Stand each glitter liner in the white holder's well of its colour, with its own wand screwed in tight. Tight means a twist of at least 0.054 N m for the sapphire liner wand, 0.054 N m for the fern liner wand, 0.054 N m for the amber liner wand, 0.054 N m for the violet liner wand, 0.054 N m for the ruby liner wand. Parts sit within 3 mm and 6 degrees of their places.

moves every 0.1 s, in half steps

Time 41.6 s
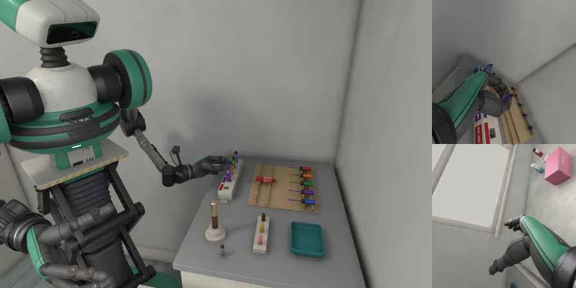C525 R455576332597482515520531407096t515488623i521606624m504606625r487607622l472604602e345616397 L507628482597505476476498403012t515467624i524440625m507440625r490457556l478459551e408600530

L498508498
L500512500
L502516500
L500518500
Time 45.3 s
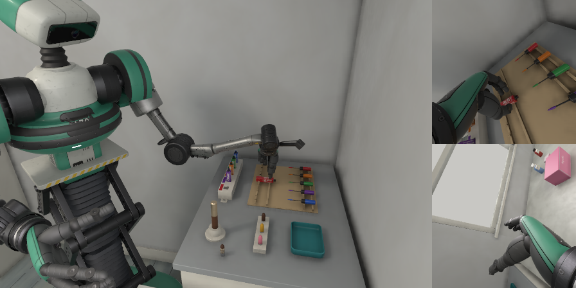C525 R455576332597482515520531407096t515488623i521606624m504606625r487607622l472604602e345617397 L549639484496600501477500403028t515475624i524432626m507432625r490460566l479461559e465608479

hold
L498512502
L500524500
L500530500
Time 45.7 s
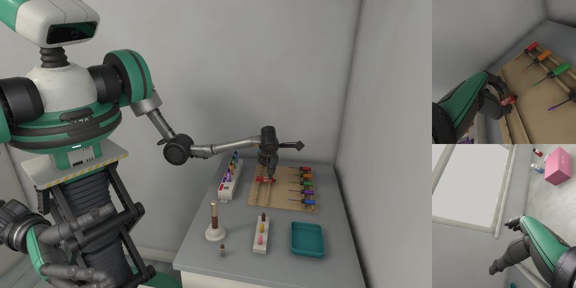C525 R455576332597482515520531407096t515488623i521606624m504606625r487607622l472604602e345616397 L549641484496600501477500403028t515475624i524432626m507432625r490460566l479461559e464608479

L500526500t500497500i500504500m499503500
L500520502t500495500i500506500m499505500
L500514500t500495500m500505500
L500506500t500495500i500506500m500505500
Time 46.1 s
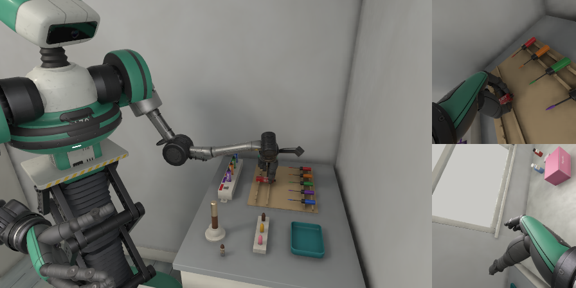C525 R455576332597482515520531407096t515488623i521606624m504606625r487607622l472604602e345616397 L549646484496600501477500403020t515471624i524437626m506436625r490460566l479461559e463609479

Lt500496500i500506500m500505500
Lt500496500i500506500m500505500
Lt499500500i499501500m500503500
L500494500t500493498i499504499m500503499r500500499
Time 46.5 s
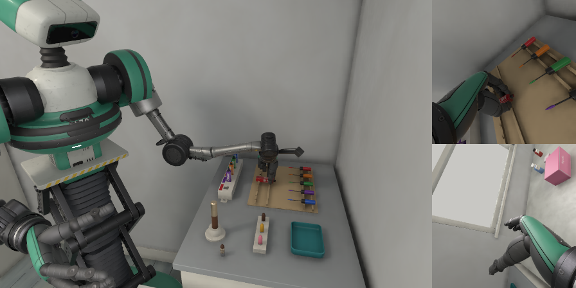C525 R455576332597482515520531407096t515488623i521606624m504606625r487607622l472604602e345616397 L549646484497600501477500403014t515470625i524441626m506440626r490460566l479461559e463609479

L500486500t501486495i498506497m500505497r500500497l500500497
L500474500t502481494i498509497m499507496l501500497
L500468500r500500497
L500476500i499510496m499508496r500500497l501499498
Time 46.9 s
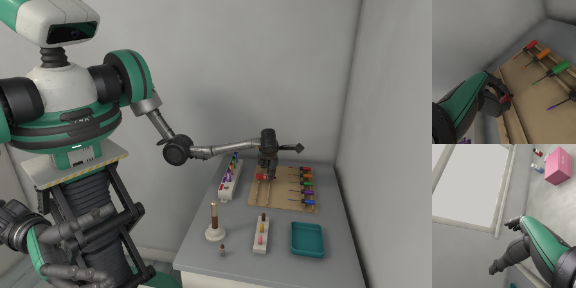C525 R455576332597482515520531407096t515488623i521606624m504606625r487607622l472604602e345616397 L549642484497600501477500403012t515467624i523441626m506440625r491460563l479461557e463609479

Ll500500498
Lr500500497l500500498
Li498509497m500508497r500500497l500500498
hold
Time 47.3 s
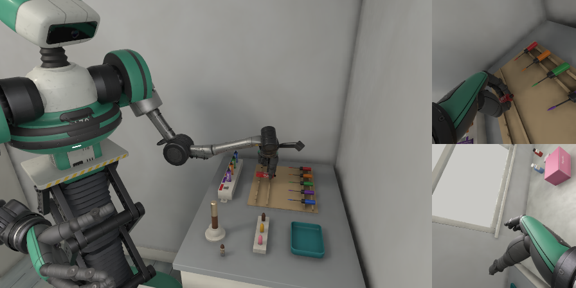C525 R455576332597482515520531407096t515488623i521606624m504606625r487607622l472604602e345616397 L549640484497600501477500403012t515468624i524441625m506440625r491460560l479460554e464608479

L498494500501500496500t502482494r499499497l500499498
L496486501502498487500
L491476497500494478500
L485470496500492467500r500499499l500499499
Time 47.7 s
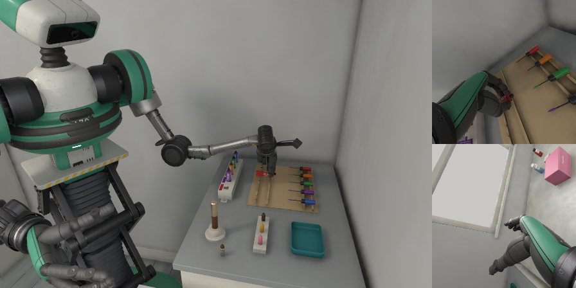C525 R455576332597482515520531407096t515488623i521606624m504606625r487607622l472604602e345616397 L549638484505600502479502402012t515468624i524441626m506440625r490459557l479459552e461610479

L474466492501492459500
L462462490502492453500
L451464484503492447500r500499499l500500499e408528522
L442468482502494443500e399524536
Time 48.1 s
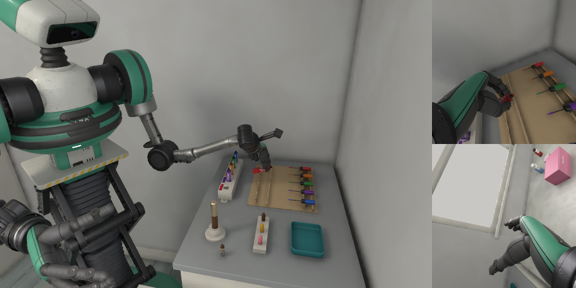C525 R455576332597482515520531407096t515488623i521606624m504606625r487607622l472604602e345616397 L543630482536593504486509401012t515468624i524441626m506440625r490459557l478458551e446615482

L433474479500498441500e397516563
L425480478496502442500e404506588
L421488477494506444500e413492608
L419494478492508444500e428478614
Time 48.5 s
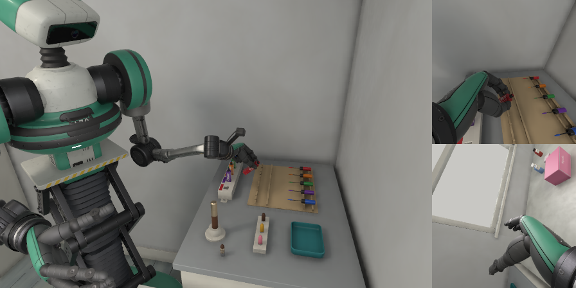C525 R455576332597482515520531407096t515488623i521606624m504606625r487607622l472604602e345617397 L530625478570572502490512401012t515468624i524441626m506440625r490458556l478459551e427617498

L421500477488510445500e445464617
L425506478484514446500e460458608
L432510481483516448500e464460585
L438514482482516452500e466466559
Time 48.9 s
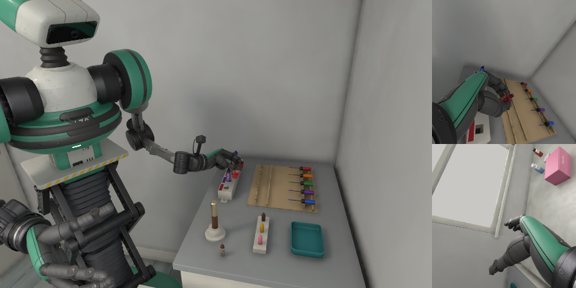C525 R455576332597482515520531407096t515488623i521606624m504606625r487607622l472604602e345616397 L516624473591540489485507401012t515468624i524441626m506440625r490458556l478459551e417609519

L449514485481514459500
L461512488482514465500
L472514493484512468500
L479512496485508474500
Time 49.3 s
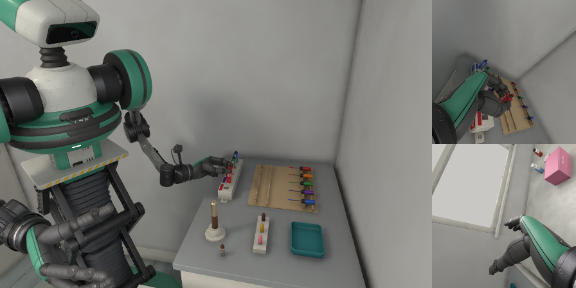C525 R455576332597482515520531407096t515488623i521606624m504606625r487607622l472604602e345616397 L507625470596513477477500403012t515468624i524441626m506440625r490458556l478459551e413605525

L481514495489506482500
L483514495
L487514496
hold
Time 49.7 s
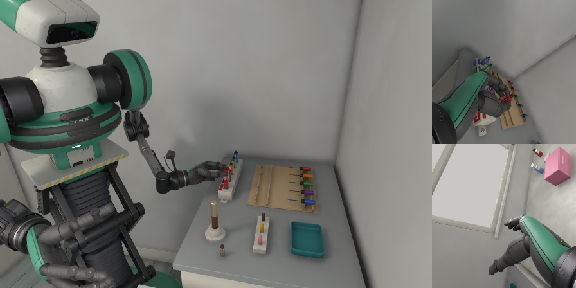C525 R455576332597482515520531407096t515488623i521606624m504606625r487607622l472604602e345616397 L504628469596504474474497404012t515468624i524441626m506440625r490458556l478459551e413605526

hold
hold
L500500498500494500500
L499502496502490500500
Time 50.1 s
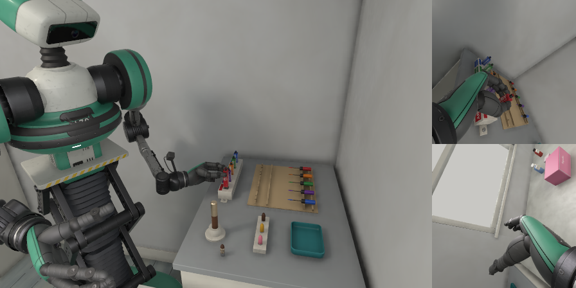C525 R455576332597482515520531407096t515488623i521606624m504606625r487607622l472604602e345616397 L504628469597504476476497403012t515468624i524441626m506440625r490458556l478459551e413605525

L499508496
L500514500
L500516502
L500518500
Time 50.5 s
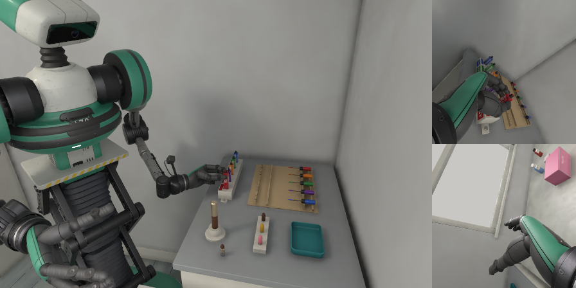C525 R455576332597482515520531407096t515488623i521606624m504606625r487607622l472604602e345616397 L504631469598504478478498402012t515468624i524441626m506440625r490458556l478459551e413607522

L498522500
L498522500
L500522500
L500518500
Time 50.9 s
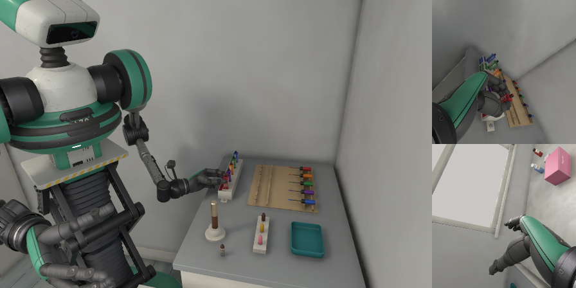C525 R455576332597482515520531407096t515488623i521606624m504606625r487607622l472604602e345616397 L504635469598504478478498402012t515468624i524441626m506440625r490458556l478459551e413607521

L500512500
hold
hold
L500500500500498500500t501487496i499507498m500506497r500499500
L500502502t500496499i500502499m500502499
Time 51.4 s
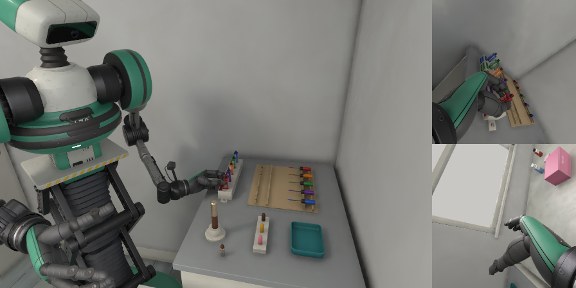C525 R455576332597482515520531407096t515488623i521606624m504606625r487607622l472604602e345616397 L504636469598504479479498402012t515468624i524441626m506440625r490458556l478459551e413608520

L500502502500500500500t500501500i500499500m500499500r500501500
L500498500500502502500t500501500i500499500m500499500r500501500
L500482500502502510500t500502500i500498500m500498500e500492514
L502462500505500517500t500502500i500498500m500498500
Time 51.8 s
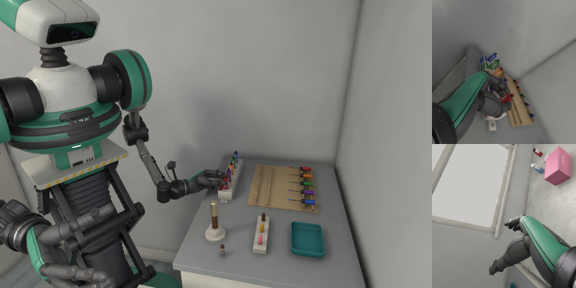C525 R455576332597482515520531407096t515488623i521606624m504606625r487607622l472604602e345616397 L504635469597506478478498402016t516470624i524439626m506438626r490458556l478459551e413607521

L502448500507500529500t500504500i500496500m500496500
L510444498510500537500t500503500i500495500r500500501l500501501e496490515
L535448492512502547500t500501500r500502503e529508501
L566458480513502553500m500498500r500501506l500501504e560530473
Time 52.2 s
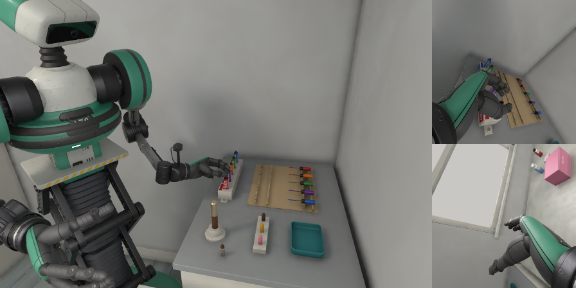C525 R455576332597482515520531407096t515488623i521606624m504606625r487607622l472604602e345616397 L506626469593532479479499402024t516473624i524434626m506435626r490459557l478459551e413606524

L598474471514502554500t499501500i500498500m500498500r500501504e584548435
L620488465513502553500r500500503l501501506e608548408
L629502461513502551500r500500502e620536396
L632510463512502547500l500500503e616522382
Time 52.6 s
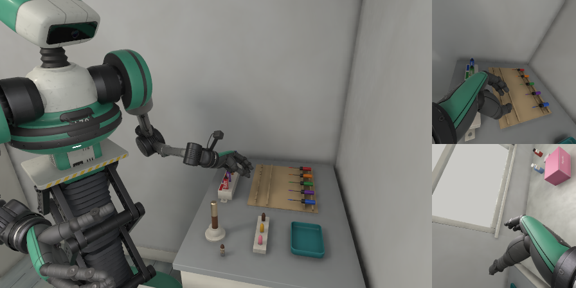C525 R455576332597482515519531407096t515488623i521606624m504606625r487607622l472604602e345617397 L528625462574565483478500403026t515474624i524432626m506433626r490460562l478461557e433615507

L630516463512502545500r500500502l500500502e611504379
L625522462511502543500r500500502e617484390
L622524465511502541500r500500502e614464395
L616528468511502541500r500500502e608448396
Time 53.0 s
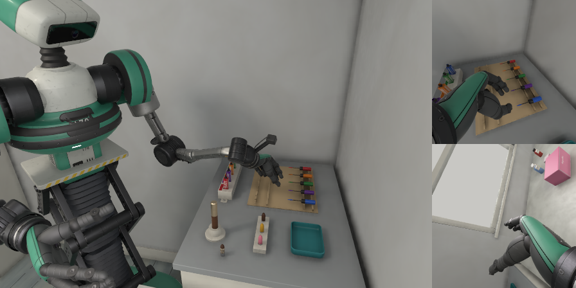C525 R455576332597482514519531407096t515488623i521606624m504606625r487607622l472604602e345616397 L553630455552585488477501403026t515474624i524432626m506433626r490460565l478461559e456612484

L603530472509500539500e599434404
L589528474510500535500e590424413
L572524479509502529500e577422432
L554522484506502521500e562426447
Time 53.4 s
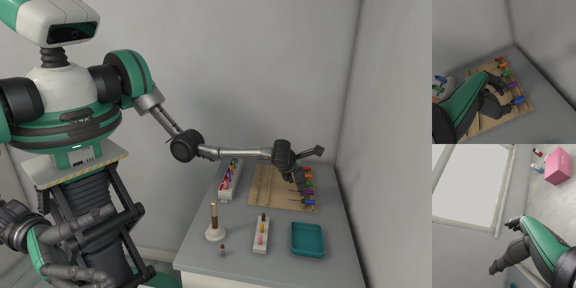C525 R455576332597483514519531407096t515488623i521606624m504606625r487607622l472604602e345617397 L570636449528596493476500403026t515474624i524432626m506433626r490460566l478461559e475597466

L537520492504500511500e541444465
L523520494e523464478
L510516498e508486490
L504506499e499496496
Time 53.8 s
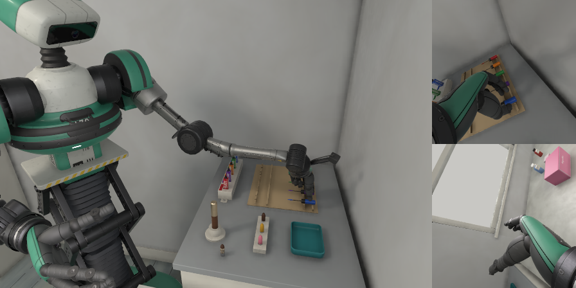C525 R455576332597482515519531407096t515488623i521606624m504606625r487607622l472604602e345617397 L576640448523597495476500403026t515474624i524432626m506433626r490460566l478461559e481589461

Le498500500
hold
hold
L500514502
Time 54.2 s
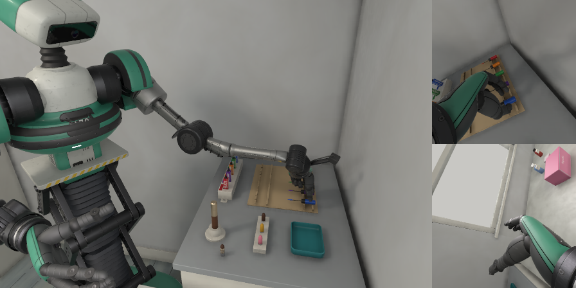C525 R455576332597482515520531407096t515488623i521606624m504606625r487607622l472604602e345616397 L576640448523597495476501403026t515474624i524432626m506433626r490460566l478461559e481589461

L500524502
L498530500
L498526500t500497500i499504500m500503500
L500520500t500494500i499506500m500506500
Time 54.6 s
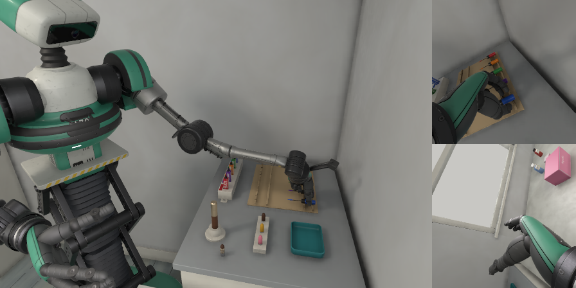C525 R455576332597482515520531407096t515488623i521606624m504606625r487607622l472604602e345616397 L576645448523597495476501403026t515474624i524433626m506433626r490460566l478461559e481588461

L500512500i500506500
L500506500t500495500i500506500m500506500
Lt500495500i500506500m500506500
Lt500495500i500501500m500506500
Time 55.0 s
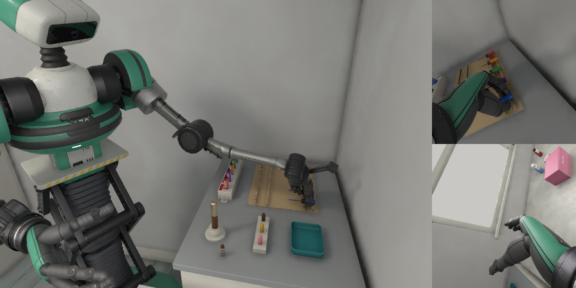C525 R455576332597482515520531407096t515488623i521606624m504606625r487607622l472604602e345616397 L576647448523597495476501403013t515468625i524439626m506440626r490460566l478461559e482588461

Lt500497499i499504499m500502499
L500496498t501492497i499505498m500504497r500500498l501500499
L500488498t501491497i499506498r500500497l501500497
L500476498t501488496i499509497m499507497
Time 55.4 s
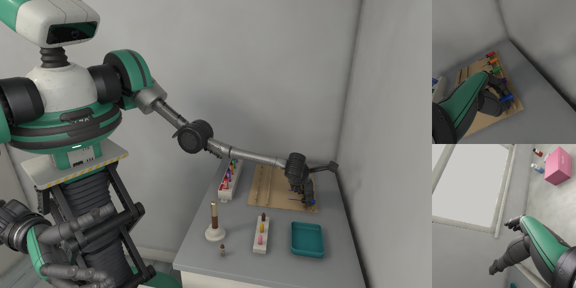C525 R455576332597482515520531407096t515488623i521606624m504606625r487607622l472604602e345616397 L576646448523597495476501403011t515467624i524440626m507441625r490460564l479461558e482588461

L500468500t501487497i499508498m499507498r500500497
L500476502t501486496i499508498m499508498r500500497l500500498
Ll500500498
Lm500507497r500500497l501499498
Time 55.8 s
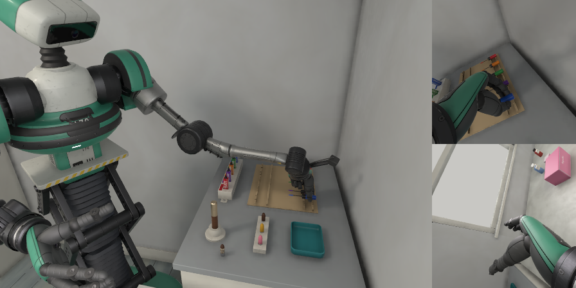C525 R455576332597482515520531407096t515488623i521606624m504606625r487607622l472604602e345616397 L576642448523597495476501403011t515467625i524441626m506442626r491460561l479461555e481589461

L500500500r500500497l501499498
hold
L498498500499498496500r499499498l500500498
L494494503498496488500
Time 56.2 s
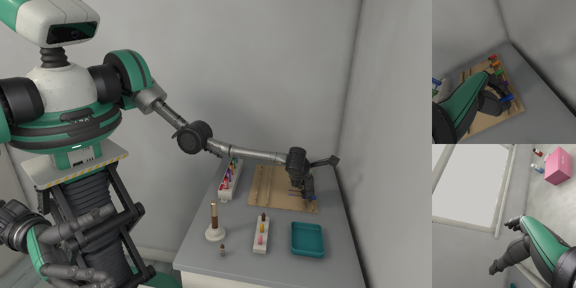C525 R455576332597482515520531407096t515488623i521606624m504606625r487607622l472604602e345616397 L576642448524597495477501403011t515467625i524442626m507442626r491460558l479460553e481589461

L488492512496494478500
L479486522493492469500r500499499l500499499
L464478537491490461500t502484495
L447468556492490453500t502482494i498508497m499508496r500499499l500499499
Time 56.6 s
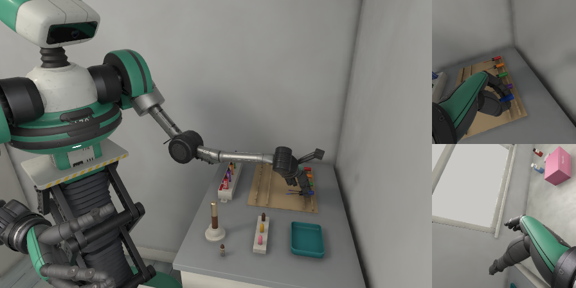C525 R455576332597482515520531407096t515488623i521606624m504606625r487607622l472604602e345616397 L573638452543590492482500402011t515467625i524442626m507442626r490459557l478459552e470601466

L432462575493488450500t502481494i498509497m499509496r500499499e395580587
L422458589493490450500t502480493e406562626
L420460591494492452500r500498499e413540641
L420462591494496456500e407522628
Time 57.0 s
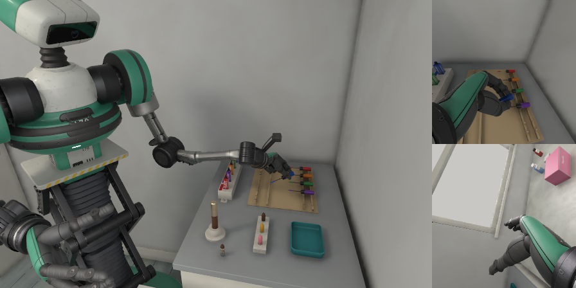C525 R455576332597482515520531407096t515488623i521606624m504606625r487607622l472604602e345616397 L559629468571570492488501401010t515467625i524441626m507442626r490458556l478458551e451614489

L420464589495498458500e397510607
L420462591497498460500e395494608
L421464593497498460500e401474617
L421466593497500460500e396456612
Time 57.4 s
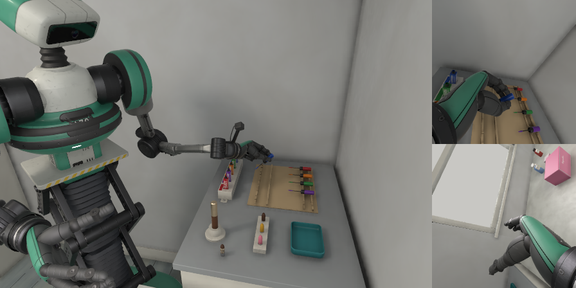C525 R455576332597482515520531407096t515488623i521606624m504606625r487607622l472604602e345616397 L544620486588547491489501401010t515467625i524441626m507442626r490457556l478458551e430613512

L421470593495504458500e392442602
L421472595494506456500e398422603
L424476590494506454500e408414591
L430478585494508454500e426410574
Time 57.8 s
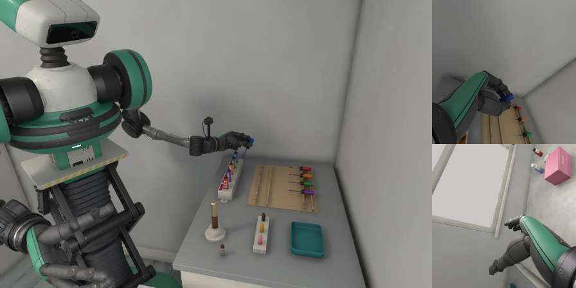C525 R455576332597482515520531407096t515488623i521606624m504606625r487607622l472604602e345616397 L528613505597519486486500401010t515467625i524441626m507442626r490457556l478458551e410599532

L440486573494508454500e446424554
L453494559493510459500e467446534
L469500542492508465500
L480502528493508471500t502483495i499508497m499508496
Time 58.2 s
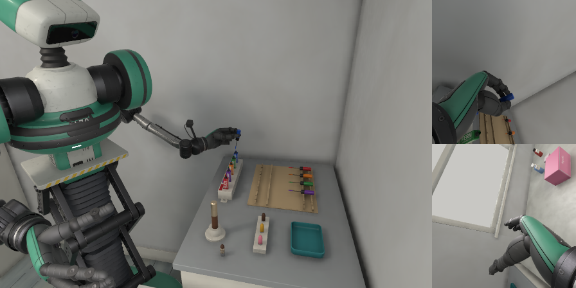C525 R455576332597482515520531407096t515488623i521606624m504606625r487607622l472604602e345617397 L519610517597490479479501402010t515467625i524441626m507442626r490457556l478458551e402587540

L489504516496506476500t502486496i499507498m499507497
L493508509497504480500
L497506505496502489500
L498504500497502494500
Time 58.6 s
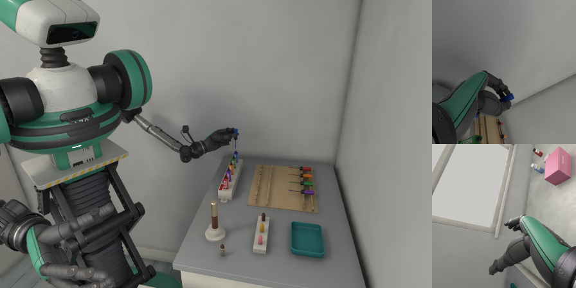C525 R455576332597482515520531407096t515488623i521606624m504606625r487607622l472604602e345617397 L517611519594476476476501403011t515467625i524441626m506442626r490457556l478458551e403587540

hold
L500500500
hold
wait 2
L500504500500500498500
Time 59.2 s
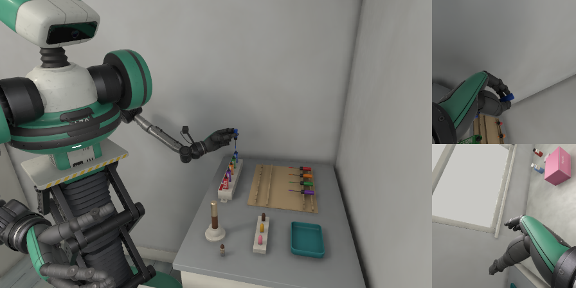C525 R455576332597482515520531407096t515488623i521606624m504606625r487607622l472604602e345617397 L517611519594475476475500403011t515467625i524441626m506442626r490457556l478458551e403587540

L500508500501500496500
L500514500501500496500
L500516500
L500512500
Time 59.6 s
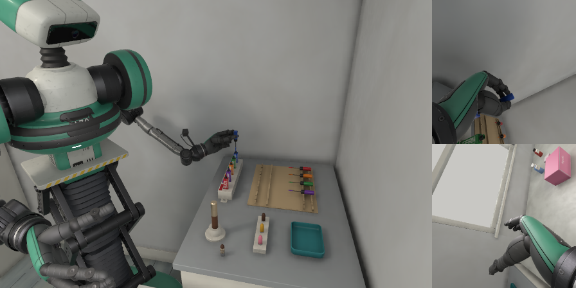C525 R455576332597482515520531407096t515488623i521606624m504606625r487607622l472604602e345617397 L517613519593473476475502403011t515467625i524441626m506442626r490457556l478458551e404589540

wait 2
L500500500
hold
L500506500
L500516500
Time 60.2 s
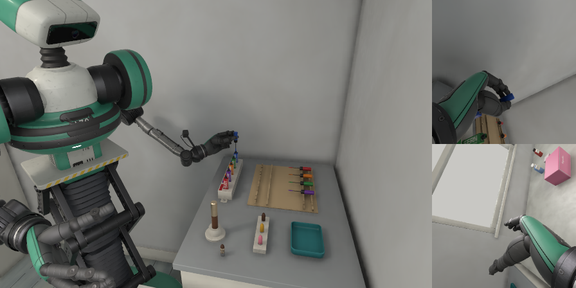C525 R455576332597482515520531407096t515488623i521606624m504606625r487607622l472604602e345617397 L517614519593473476475501403011t515467625i524441626m506442626r490457556l478458551e404590539

L500530500
L500542500
L500540500
L500530500
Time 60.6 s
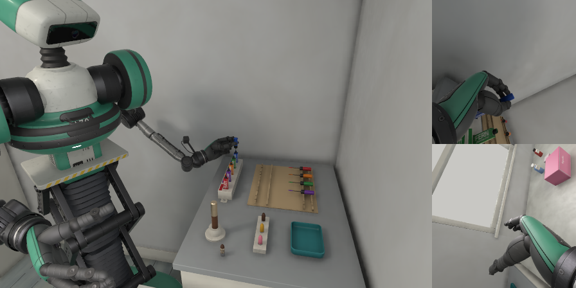C525 R455576332597482515520531407096t515488623i521606624m504606625r487607622l472604602e345617397 L517621519593473476475502403011t515467625i524441626m506442626r490457556l478458551e406593537

L500516500
hold
hold
L500500500
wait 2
